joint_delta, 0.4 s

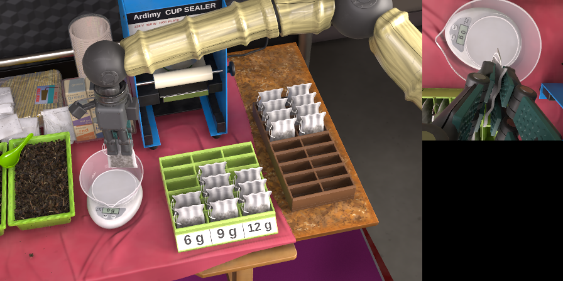R joints 115 23 60 73 118 79 15, 900 -115 167, 1 0 -100, 44 -90 1, 8. Torso joints 424. Base. Camera 235 640 1274, 34 -58 -74, -87 -48 -2

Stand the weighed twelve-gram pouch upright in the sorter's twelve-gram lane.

R557607490667475489493498 B500500500
